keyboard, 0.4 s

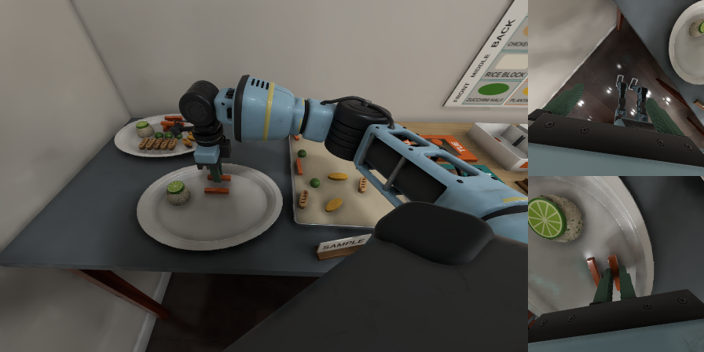R -128 395 392, 0 100 0, 5 0 100, 13. L -353 116 2, 1 100 0, 85 0 53, 110. Base. Head -32 45. Camera 427, 0 71 70, 100 0 0

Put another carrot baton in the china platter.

R> f11 x2
